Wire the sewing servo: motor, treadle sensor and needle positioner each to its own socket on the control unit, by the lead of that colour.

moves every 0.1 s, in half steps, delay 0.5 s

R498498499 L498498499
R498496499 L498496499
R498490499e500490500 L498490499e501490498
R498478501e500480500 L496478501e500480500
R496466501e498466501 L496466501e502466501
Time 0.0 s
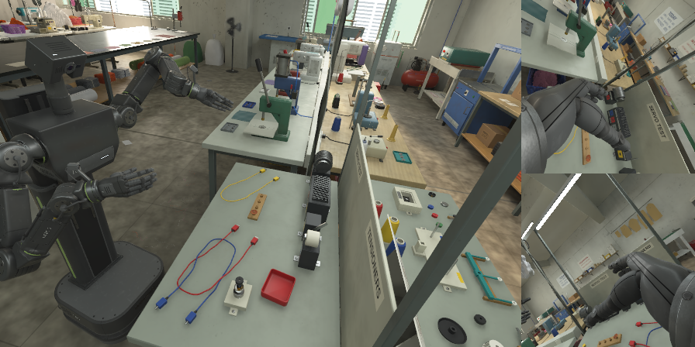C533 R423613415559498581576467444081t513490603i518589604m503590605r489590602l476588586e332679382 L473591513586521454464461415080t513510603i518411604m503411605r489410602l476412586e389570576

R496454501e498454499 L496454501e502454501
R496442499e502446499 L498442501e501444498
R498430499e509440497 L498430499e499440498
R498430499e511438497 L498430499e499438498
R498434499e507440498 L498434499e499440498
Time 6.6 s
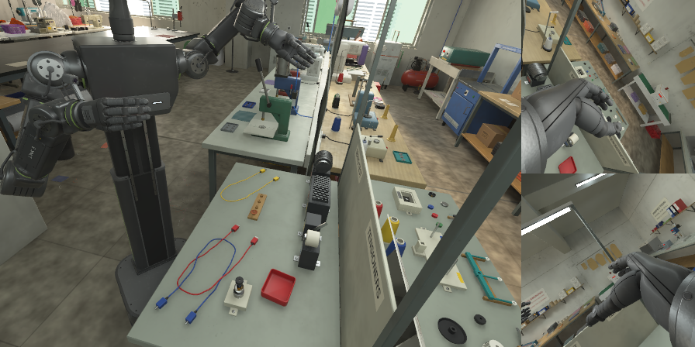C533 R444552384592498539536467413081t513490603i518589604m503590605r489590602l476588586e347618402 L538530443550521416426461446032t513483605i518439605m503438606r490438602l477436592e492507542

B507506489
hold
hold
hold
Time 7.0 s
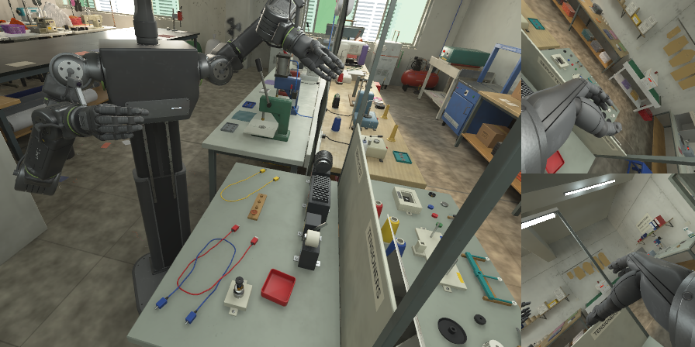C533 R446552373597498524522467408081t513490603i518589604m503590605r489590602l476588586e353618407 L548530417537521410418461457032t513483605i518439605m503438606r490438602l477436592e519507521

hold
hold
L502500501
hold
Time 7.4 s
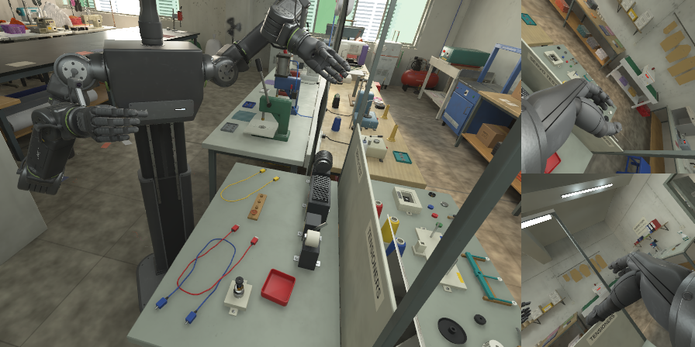C533 R446552372598498521520467408081t513490603i518589604m503590605r489590602l476588586e355618408 L549530412535521409417461460032t513483605i518439605m503438606r490438602l477436592e526507515

hold
hold
L501502504499498502500
L514510510497494510500
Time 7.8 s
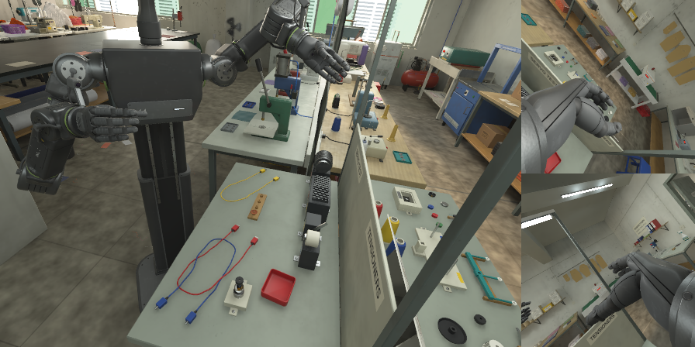C533 R446552372598498522520467408081t513490603i518589604m503590605r489590602l476588586e355618407 L549530412535521409417461460032t513483605i518439605m503438606r490438602l477436592e526507515

L531528522496488522500e513522512
L550548536491482537500e520538523
L567574549488474555500e527554529
L575604558484468573500e536574534
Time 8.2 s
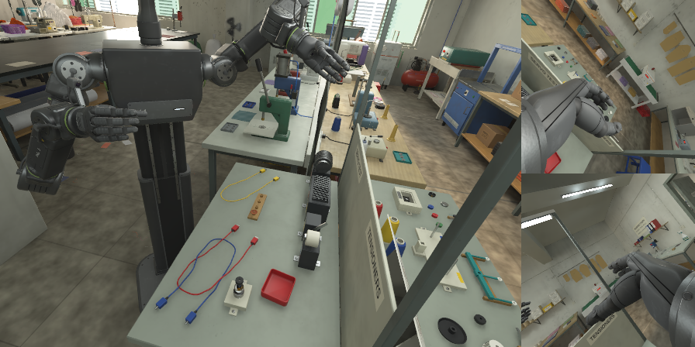C533 R446552372598498521520467408081t513490603i518589604m503590605r489590602l476588586e355618408 L548530413535521409417461460032t513483605i518439605m503438606r490438602l477436592e526507515

L572638559482462589500e541592531
L564666552479458596500e545606524
L550690542481454599500e546616514
L531712528482452601500e546624501
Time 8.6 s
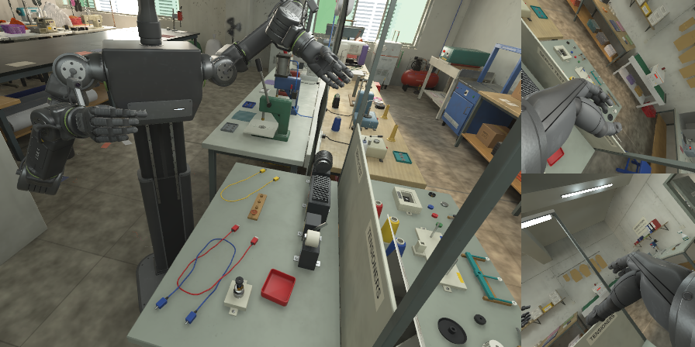C533 R446552371598498522520467408081t513490603i518589604m503590605r489590602l476588586e355618407 L554535416538523410426450456032t513483605i518439605m503438606r490438602l477436592e527510517

L504732516488452601500e543632488
L471748500493452600500e542640473
L436758485501456601500e537642453
L398758470509458597500e533644433
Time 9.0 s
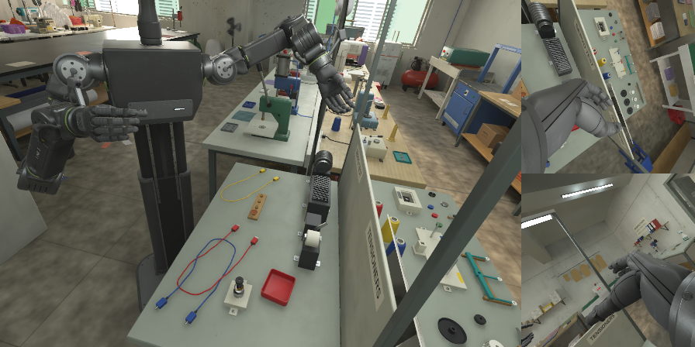C533 R446552372598498522520467408081t513490603i518589604m503590605r489590602l476588586e355618407 L566557425542533415466419452032t513483605i518439605m503438606r490438602l477436592e533524522

L363752461518464593500e524638413
L335736459529468586500e516626396
L317716462536474575500e509610380
L311692470544480563500e501592371
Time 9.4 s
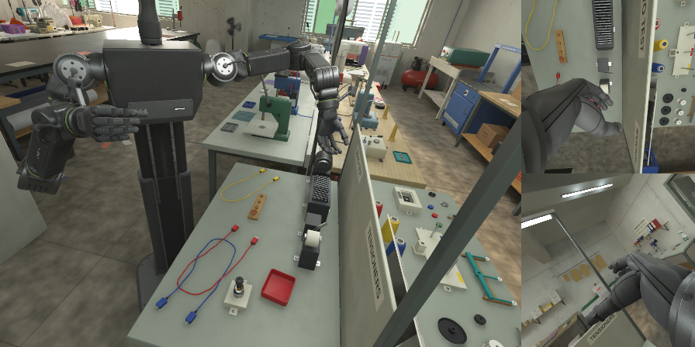C533 R446552372598498522520467408081t513490603i518589604m503590605r489590602l476588586e355618408 L568594427541550423526413458032t513483605i518439605m503438606r490438602l477436592e540543522

L315670484550486550500e493576364
L330646497552492534500e487554362
L354626513554494522500e481538363
L385606522552496509500e477522368
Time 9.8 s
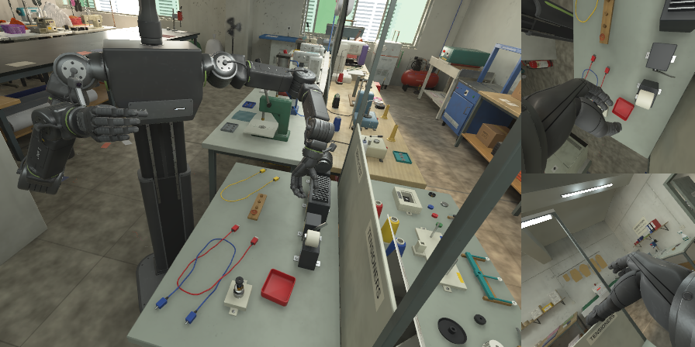C533 R446552372598498521520467408081t513490603i518589604m503590605r489590602l476588586e355618408 L547634422524573436572443461032t513483605i518439605m503438606r490438602l477436592e544565511

L416590529547498497500e473510375
L447572530543500488500e471500387
L472558529537500482500e470492399
L493544525532500478500e471488414
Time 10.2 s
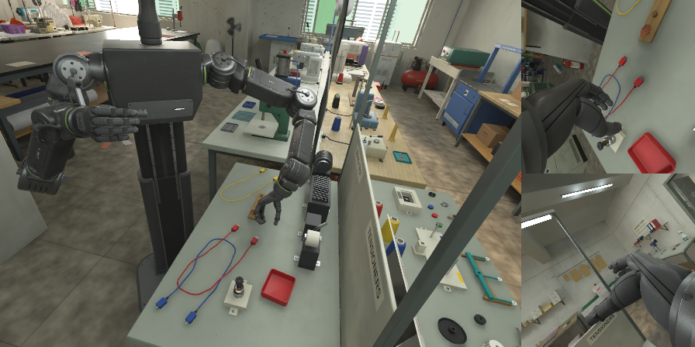C533 R446552372598498521520467408081t513490603i518589604m503590605r489590602l476588586e355618408 L518662419505591459587476457032t513483605i518439605m503438606r490438602l477436592e544578491

L506532521523500478500e474486427
L514522515518500480500e479488446
L514514510513500485500e483490459
L510508507507500490500e488494471
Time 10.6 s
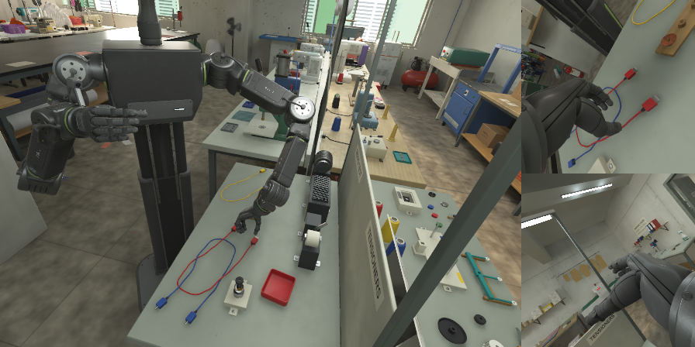C533 R446552372598498521520467408081t513490603i518589604m503590605r489590602l476588586e356618408 L505676423506598483588487454032t513483605i518439605m503438606r490438602l477436592e540581471

hold
hold
hold
hold
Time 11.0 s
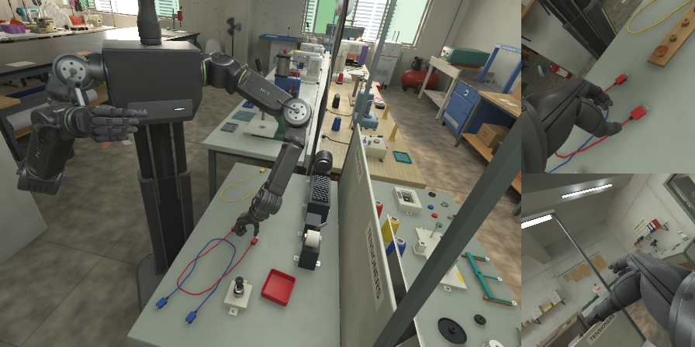C533 R446552372598498521520467408081t513490603i518589604m503590605r489590602l476588586e355618408 L506682427517598496586483452032t513483605i518439605m503438606r490438602l477436592e536579459

hold
hold
L500498500
hold
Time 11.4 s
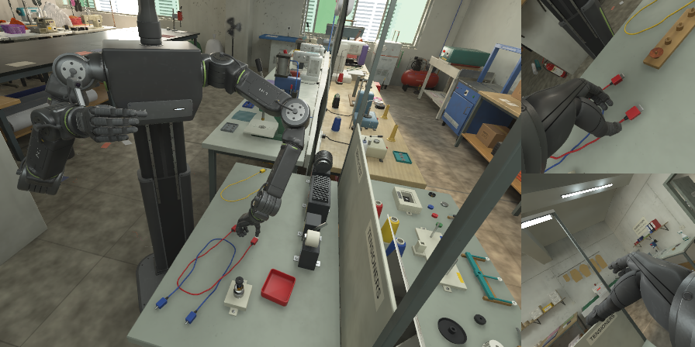C533 R446552372598498521520467408081t513490603i518589604m503590605r489590602l476588586e355618408 L507683427520598499585482451032t513483605i518439605m503438606r490438602l477436592e535578456

hold
L501502502502498501500
L507520504513498506500
L511540505523496513500
L514558510528496517500
L512564514526496516500
L511562520519496512500
L508554521512498508500
L506536516
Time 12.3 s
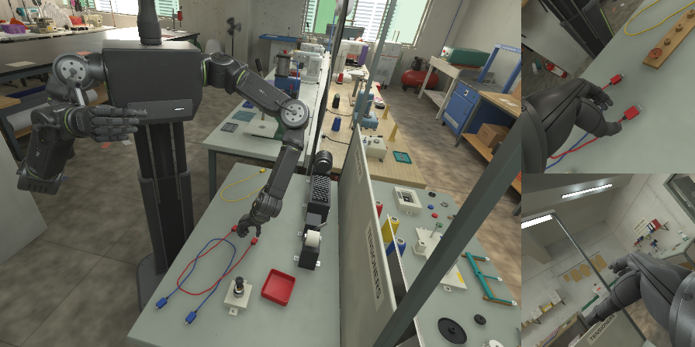C533 R446552372598498521520467408081t513490603i518589604m503590605r489590602l476588586e355618408 L508684428519598502586484452032t513483605i518439605m503438606r490438602l477436592e534579455

hold
hold
hold
L501502502
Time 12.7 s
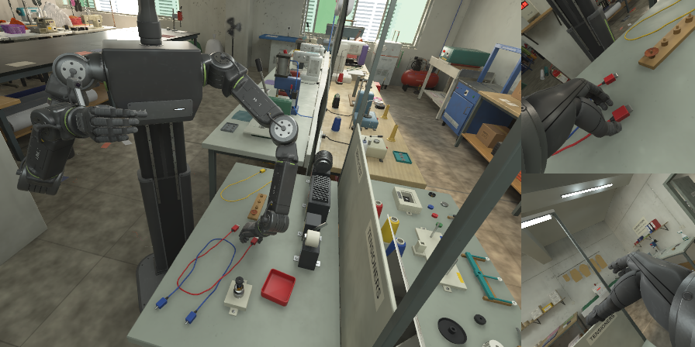C533 R446552371598498521520467408081t513490603i518589604m503590605r489590602l476588586e355618408 L510694430510598516588499452032t513483605i518439605m503438606r490438602l477436592e527591453

hold
Lt500496500i500503500m500502500r500503500l500502500
Lt500494500i500505500m500505500r500505500l500504500
L501502504499502498500t500494500i500505500r500505500l500504500
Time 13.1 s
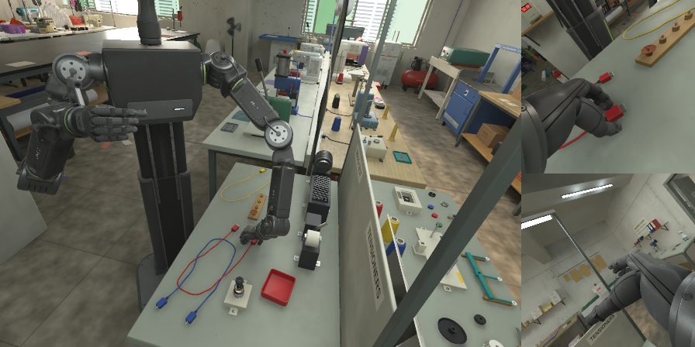C533 R446552372598498521520467408081t513490603i518589604m503590605r489590602l476588586e355618408 L510697431509598518588501452032t513483605i518439605m503439605r490438602l477436592e524595452

Lt500494500i500505500m500504500r500505500l500504500
L503502503t500495500i500505500m500504501r500505500l500505500
Lt500495500i500506500m500504501r500505500l500505500
Lt500500499i500501500m500504501r500505500l500505500
Lm500505500r500505500l500505500
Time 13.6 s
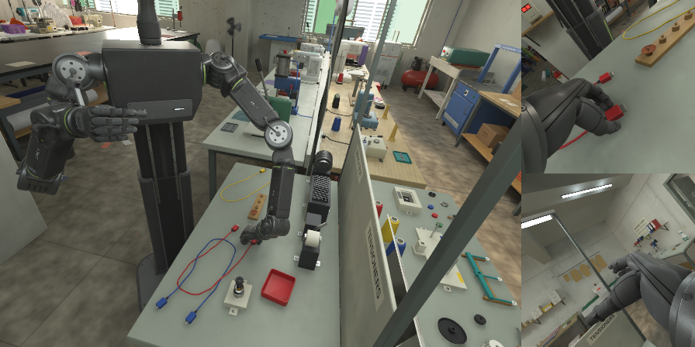C533 R446552372598498521520467408081t513490603i518589604m503590605r489590602l476588586e355618408 L510697431509598518588501452025t513479605i518442605m503441605r490441602l477439592e524595452

Lm500505500r500505500l500505500
Lt500498500i500503500m499500500r500504500l500504500
Lt501490497i500507498m500501499
Lt501482495i500510497m500503499
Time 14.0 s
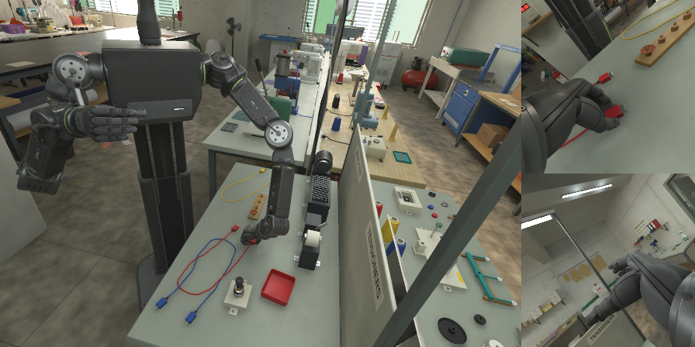C533 R445552372598498521520467408081t513490603i518589604m503590605r489590602l476588586e355618408 L510697432509598517588500452017t512475605i518447606m504445605r490446602l477445592e524595453

Lt502478493i499511496m500505499
Lt502480493i499512496
L499502502501500498500t502480493m500506499r500503499l500501500
Lm500506498
